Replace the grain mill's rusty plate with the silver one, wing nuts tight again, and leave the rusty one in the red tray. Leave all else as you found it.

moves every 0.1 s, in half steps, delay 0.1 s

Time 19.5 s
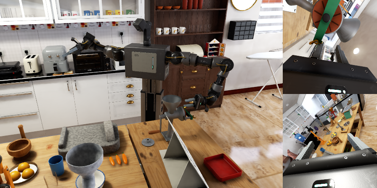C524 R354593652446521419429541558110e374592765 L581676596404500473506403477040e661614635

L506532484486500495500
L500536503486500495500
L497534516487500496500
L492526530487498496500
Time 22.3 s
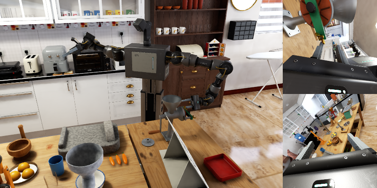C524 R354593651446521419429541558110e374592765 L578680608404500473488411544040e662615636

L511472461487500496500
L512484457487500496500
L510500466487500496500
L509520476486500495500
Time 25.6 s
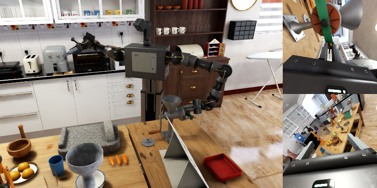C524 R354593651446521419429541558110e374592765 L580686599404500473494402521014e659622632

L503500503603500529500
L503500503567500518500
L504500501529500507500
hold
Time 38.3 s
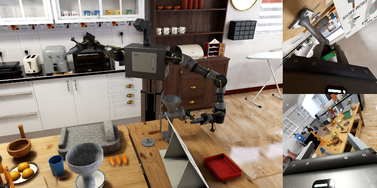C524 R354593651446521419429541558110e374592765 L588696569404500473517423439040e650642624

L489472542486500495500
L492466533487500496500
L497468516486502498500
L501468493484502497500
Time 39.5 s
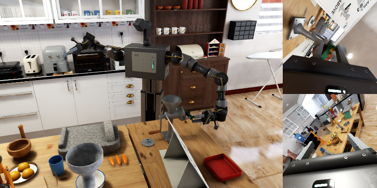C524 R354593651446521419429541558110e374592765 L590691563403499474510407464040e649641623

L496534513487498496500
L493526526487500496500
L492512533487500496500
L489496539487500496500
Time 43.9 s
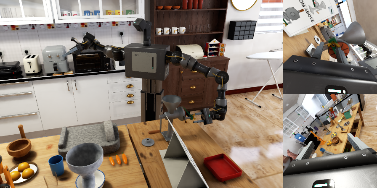C524 R354593652446521419429541558110e374592765 L590688566404500473482425564040e652635624

L508492464487500496500
L506502481
L503500494
L498494509
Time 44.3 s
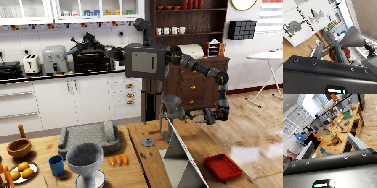C524 R354593651446521419429541558110e374592765 L592685560403500474481431570040e651636622

L494492522
L489500533
L485512538
L490512526
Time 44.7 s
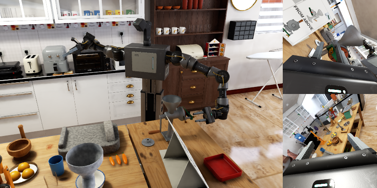C524 R354593651446521419429541558110e374592765 L590685564404500473481431570040e653633624

hold
hold
L500500500500500500460
hold
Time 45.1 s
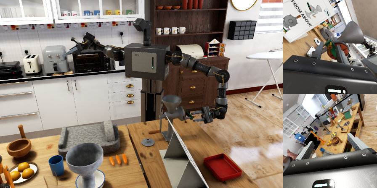C524 R354593651446521419429541558110e374592765 L590686566404500473481431570040e653633624

hold
hold
hold
hold
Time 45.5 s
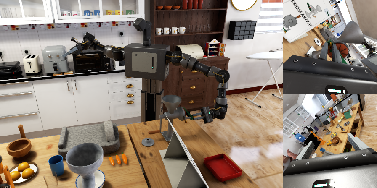C524 R354593651446521419429541558110e374592765 L589686567404500473481431570014e653632624

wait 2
L500500500543500512500
L500500500586502524500
L503500500608500530500
L503500500609500531500
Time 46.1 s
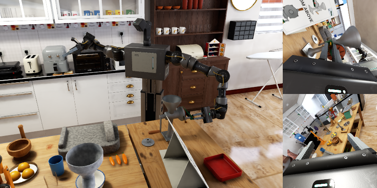C524 R354593651446521419429541558110e374592765 L589686567404500474487413547014e654633625

L503500500609500531500
L503500500602500530500
L504500501565500518500
L504500501527500509500
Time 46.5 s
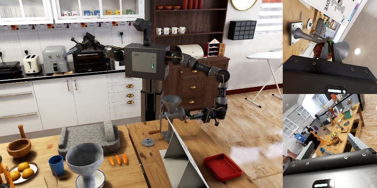C524 R354593651446521419429541558110e374592765 L590686567404499474509406469014e654633627

hold
L500500500500500500500
L500500500
hold
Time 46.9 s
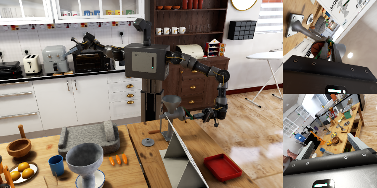C524 R354593651446521419429541558110e374592765 L590686567404499474511408463014e654633627

hold
L513502504501500499500
L526504504503500494500
L527514497503500484500
L518522489507500474500
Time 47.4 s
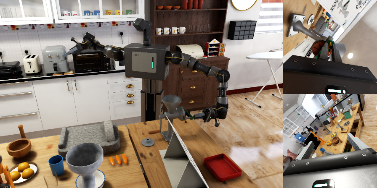C524 R354593651446521419429541558110e374592765 L593687567404503474508408462014e655631628

L509528484508500467500
L508532483511500461500
L506532484511500461500
L508532483511500461500
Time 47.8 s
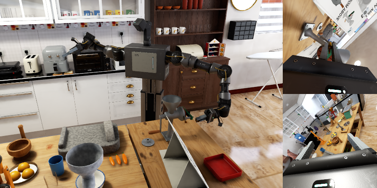C524 R354593651446521419429541558110e374592765 L595692564406522474490410458014e657623627

L509532484512500463500
L509532484512500463500
L510532482512500460500
L509530484512500460500
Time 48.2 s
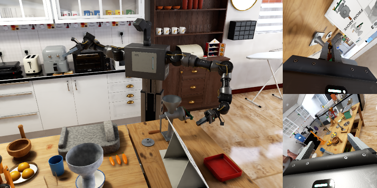C524 R354593651446521419429541558110e374592765 L597699560417550477466420451014e658617627

L509530484511500461500
L511530485512500463500
L510530482512500463500
L512530484512500463500
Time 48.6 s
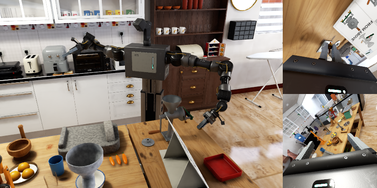C524 R354593651446521419429541558110e374592765 L599705557433572482446436445014e655618622

L512530484511500461500e475504456
L512528484511500461500e471506449
L510526482511500461500
L512528484512500463500
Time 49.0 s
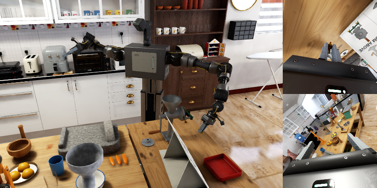C524 R354593651446521419429541558110e374592765 L601711553454588487432456441014e650620614

L513526482512500463500
L515526484511500461500
L512526484511500461500
L511526485511500464500
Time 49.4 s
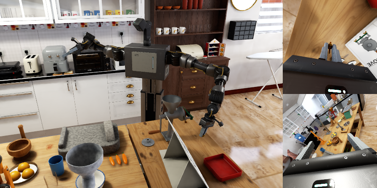C524 R354593651446521419429541558110e374592765 L604715550476597494424477439014e643622606

L509530487510500468500
L508536488506500476500
L504546496502500486500
L503548500
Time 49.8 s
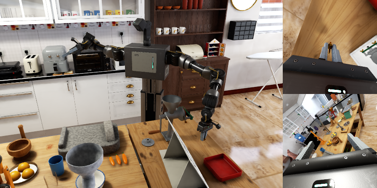C524 R354593651446521419429541558110e374592765 L606721548497600500421498439014e633625596

L501534501
hold
L499500499500500500500
hold
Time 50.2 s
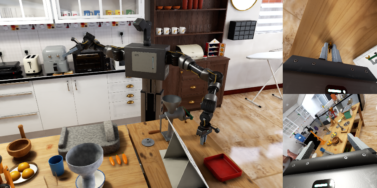C524 R354593651446521419429541558110e374592765 L606728548499600500421499439014e630628595

L500500500
L500504500
L499512499500502500500
L497514497
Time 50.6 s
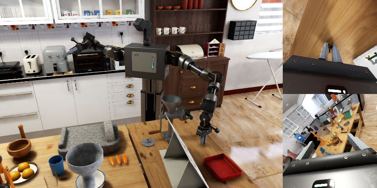C524 R354593651446521419429541558110e374592765 L606728547500600500421500439014e630629595

L499510499
L500504500500500500520
hold
hold
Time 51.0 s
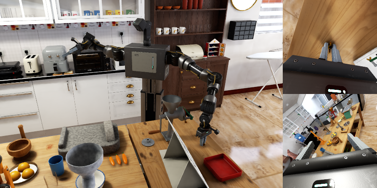C524 R354593651446521419429541558110e374592765 L606730547500600500420500440021e628630594

hold
hold
hold
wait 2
L501470501
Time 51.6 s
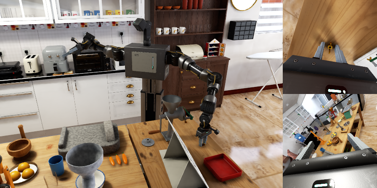C524 R354593651446521419429541558110e374592765 L606730547500600500420500440034e628630594

L503444500497500503500
L513436498492498509500
L523448499485496516500
L531460498480494522500
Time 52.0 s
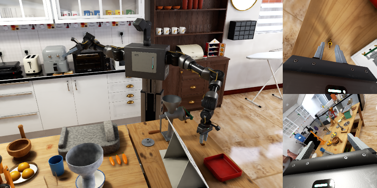C524 R354593651446521419429541558110e374592765 L607722547497600498421497439034e633625597

L535468497474494525500
L539468495473494527500
L539466495473494527500
L534466498474496528500
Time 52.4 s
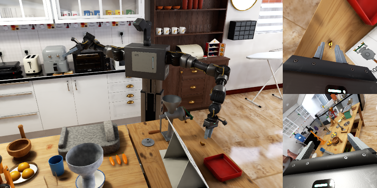C524 R354593651446521419429541558110e374592765 L614715546482597482426474438034e647620610

L530468503473496530500
L520468508472494528500
L513468515472494528500
L500470521472496528500
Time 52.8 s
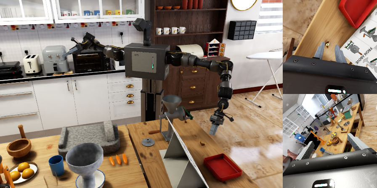C524 R354593651446521419429541558110e374592765 L620708547465586464435450443034e657615624

L491472527473496527503
L479472535473496527500
L472472542472496528504
L463474550472496528500
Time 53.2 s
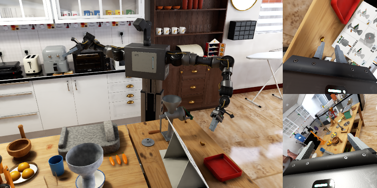C524 R354593651446521419429541558110e374592765 L617701553450568446450427454038e662609636

L457476553472496528500
L453476555473496527500
L453476555473496527503
L453474555473496530500
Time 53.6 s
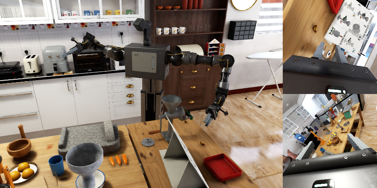C524 R354593651446521419429541558110e374592765 L610697562442549435464413467038e663608638

L453474555472498528500
L452474556472498528500
L453476555472496528503
L453478552473496527500
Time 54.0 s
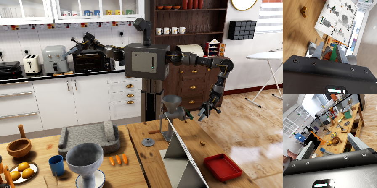C524 R354593651446521419429541558110e374592765 L600690575436521426485402485044e660619634

L450480546476498524500
L442486525482498516500e484562491
L437494505e487550499
L440500492497500503500e492532500
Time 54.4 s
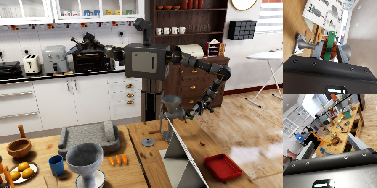C524 R354593651446521419429541558110e374592765 L590686582436501423499400499044e657631631

L453500490e493520499
L471500493
hold
hold
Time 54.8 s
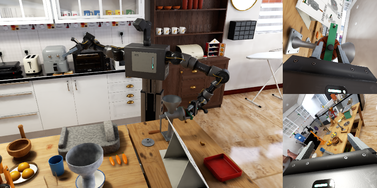C524 R354593651446521419429541558110e374592765 L582686580436500423500400500044e656634631

L501500501500500500460
L500500500500500500460
L500500500500500500460
L500500500500500500460
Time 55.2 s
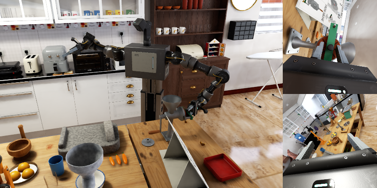C524 R354593651446521419429541558110e374592765 L582686581436500423500400500025e656634631

hold
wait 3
L516500506
L532502510
L540504512501500499500
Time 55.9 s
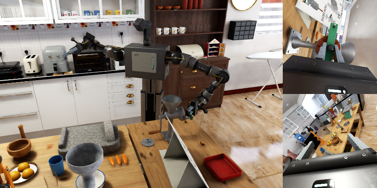C524 R354593651446521419429541558110e374592765 L583686581436500423500400500023e656633631

L537506510503500494500
L531516504505500483500
L524524500507500474500
L518526495510500468500
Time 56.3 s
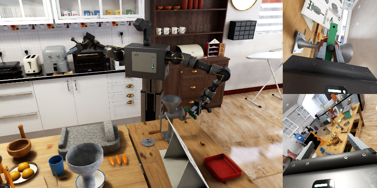C524 R354593651446521419429541558110e374592765 L591688583436507423492400498023e659627633

L515528495511500464500
L515526498510500463500
L515526498510500463500
L518528498511500464500
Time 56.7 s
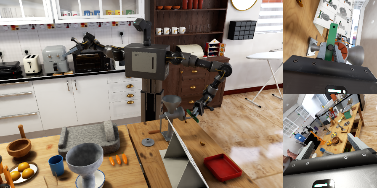C524 R354593651446521419429541558110e374592765 L594694582441527424468406491023e661619635

L517528496511500464500
L517528496511500464500
L518528498511500464500
L520528496511500461500
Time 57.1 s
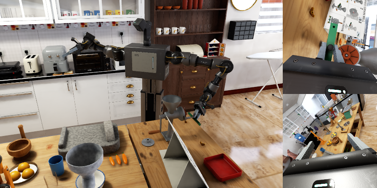C524 R354593651446521419429541558110e374592765 L597700581450547427445418485023e662613636

L521526498511500461500
L520526499511500464500
L520526499511500464500
L520526496511500464500
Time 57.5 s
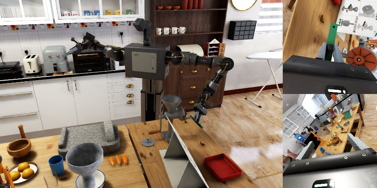C524 R354593651446521419429541558110e374592765 L601705580463561430428434480023e662611636

L521526498512500463500
L521524498511500464500
L520524499510500463500
L520524499510500463500
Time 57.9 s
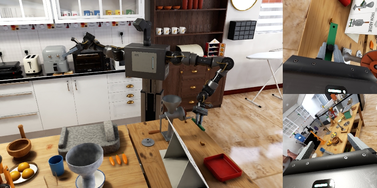C524 R354593651446521419429541558110e374592765 L606711580483575436412459475023e661612634

L521524498512500463500
L524524497512500463500
L521524498511500464500
L517526499508500470500
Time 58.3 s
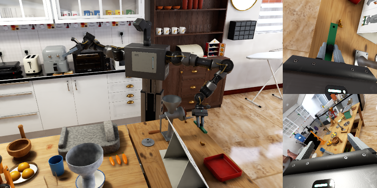C524 R354593651446521419429541558110e374592765 L610717579504581442405486473023e659618630

L513534498506500478500
L507544498504500487500
L503548503
L500530503
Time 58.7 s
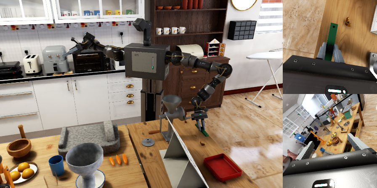C524 R354593651446521419429541558110e374592765 L613724578515582445404500473023e656625627

L501510501
hold
L499498501
hold
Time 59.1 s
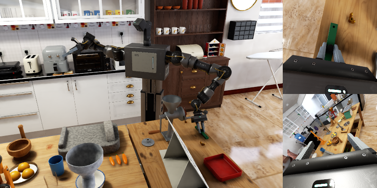C524 R354593651446521419429541558110e374592765 L613727579515582445404500473023e656626626

L499504501
L499512501
L499514501
L499508501
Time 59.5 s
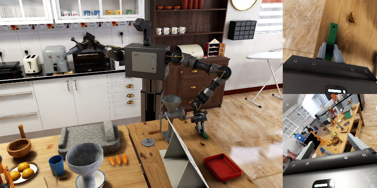C524 R354593651446521419429541558110e374592765 L612729579515582445404500473023e655628626

L500502500500500500521
hold
hold
hold
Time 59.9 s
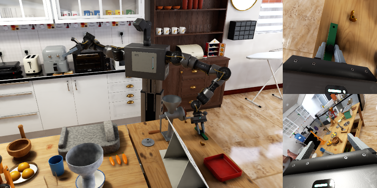C524 R354593651446521419429541558110e374592765 L612729579515582445404500473036e655628626

hold
hold
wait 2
L499470501499500501500
L497442500499500504500
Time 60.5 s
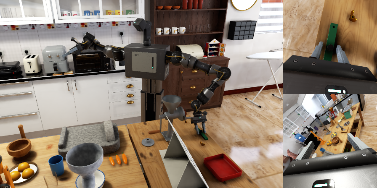C524 R354593651446521419429541558110e374592765 L612728579515582445404499473044e656627626

L493436502496500513500
L485452502493500523500
L480466504490500532500
L477470501489500539500
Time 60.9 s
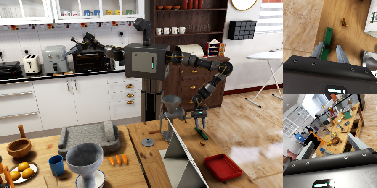C524 R354593651446521419429541558110e374592765 L610718579506581442404488473044e659619630

L477472501488500540500
L477472501488500540500
L476472503488502540500
L476470503488502540500
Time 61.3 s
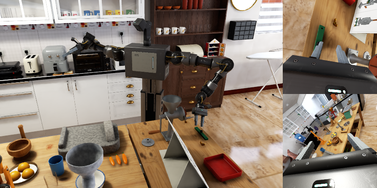C524 R354593651446521419429541558110e374592765 L606712580484576436412460475044e661613634

L478470504488500537500
L477470501489500539500
L479472502488500540500
L479470502488500540500
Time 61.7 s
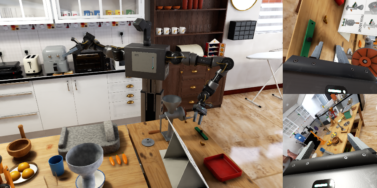C524 R354593651446521419429541558110e374592765 L601706580465563431426436479044e662611635

L478470504489500539500
L478468504488500540500
L480470504488500540500
L480470504488500540500
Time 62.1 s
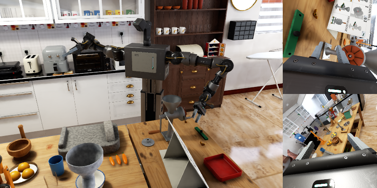C524 R354593651446521419429541558110e374592765 L597700581449546427447417485044e662613635

L480470504489500539500
L480468504489500539500
L480468504489500539500
L480466504486500539500
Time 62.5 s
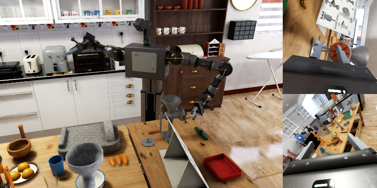C524 R354593651446521419429541558110e374592765 L592693582439522424475404492044e660622635

L482468502488500537500
L477472501489500536500e485550489
L460478493493500526500e482546484
L444486487495498514500
